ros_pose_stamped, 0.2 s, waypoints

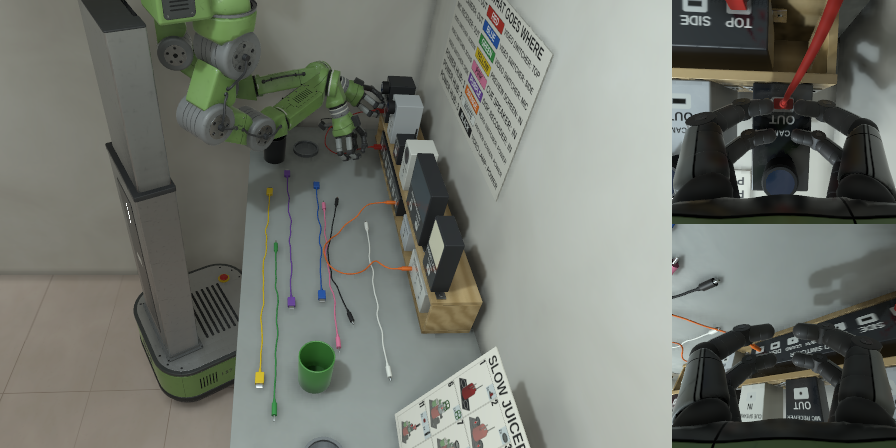R 505 -184 109, 26 -39 -88, 83 55 0, 17, tips 18 -17 131, 18 17 131, -18 17 131, -18 -16 131. L 697 -40 167, 80 -42 -44, 46 89 -1, 19, tips 19 17 130, 18 -18 131, -18 -16 130, -18 16 131. Base. Camera -350 -1257 1070, 44 59 -68, 84 -53 9
right_pose: {position: {x: 0.5053, y: -0.1835, z: 0.1091}, orientation: {x: 0.458, y: 0.855, z: -0.116, w: 0.215}}
right_gripper: {position: 0.0175}
right_thumb: {thumb_x: 0.0184, thumb_y: -0.0165, thumb_z: 0.1308}
right_index: {index_x: 0.0184, index_y: 0.0169, index_z: 0.1306}
right_middle: {middle_x: -0.0184, middle_y: 0.0167, middle_z: 0.1308}
right_ring: {ring_x: -0.0184, ring_y: -0.0164, ring_z: 0.1307}
left_pose: {position: {x: 0.6970, y: -0.0398, z: 0.1666}, orientation: {x: 0.196, y: 0.825, z: -0.129, w: 0.515}}
left_gripper: {position: 0.0188}
left_thumb: {thumb_x: 0.0187, thumb_y: 0.0169, thumb_z: 0.1305}
left_index: {index_x: 0.0184, index_y: -0.0179, index_z: 0.1313}
left_middle: {middle_x: -0.0184, middle_y: -0.0163, middle_z: 0.1301}
left_ring: {ring_x: -0.0184, ring_y: 0.0163, ring_z: 0.1307}
base: {forward: 0.0000, left: 0.0000, turn_left: 0.000}

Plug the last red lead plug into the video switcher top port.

right_pose: {position: {x: 0.5054, y: -0.1833, z: 0.1091}, orientation: {x: 0.457, y: 0.855, z: -0.116, w: 0.215}}
right_gripper: {position: 0.0176}
right_index: {index_x: 0.0184, index_y: 0.0168, index_z: 0.1312}
right_middle: {middle_x: -0.0184, middle_y: 0.0161, middle_z: 0.1307}
right_ring: {ring_x: -0.0184, ring_y: -0.0160, ring_z: 0.1304}
left_pose: {position: {x: 0.6924, y: -0.0372, z: 0.1707}, orientation: {x: 0.197, y: 0.824, z: -0.130, w: 0.515}}
left_gripper: {position: 0.0160}
left_thumb: {thumb_x: 0.0187, thumb_y: 0.0168, thumb_z: 0.1305}
left_index: {index_x: 0.0184, index_y: -0.0149, index_z: 0.1303}
left_middle: {middle_x: -0.0184, middle_y: -0.0164, middle_z: 0.1301}
left_ring: {ring_x: -0.0184, ring_y: 0.0166, ring_z: 0.1308}
base: {forward: 0.0002, left: -0.0001, turn_left: 0.000}
